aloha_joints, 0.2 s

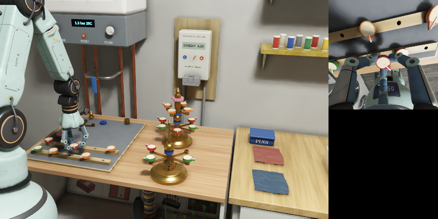R joints 6 12 138 3 20 122, 294 -34 68, 0 0 -100, -66 -75 0, 30, tips 0 -23 146, 19 11 146, -20 12 146. Torso joints 252. Base. Camera -695 -660 676, 90 23 -38, 25 -97 0
[0.112, 0.217, 2.414, 0.059, 0.355, 2.131, 0.21, 0.000, -0.023, 0.146, 0.019, 0.011, 0.146, -0.020, 0.012, 0.146, 0.252, 0.000, 0.000, 0.000]

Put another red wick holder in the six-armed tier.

[0.261, 0.201, 2.344, 0.101, 0.449, 1.799, 0.10, 0.000, -0.011, 0.141, 0.004, 0.002, 0.138, -0.004, 0.003, 0.138, 0.252, 0.000, 0.000, 0.000]
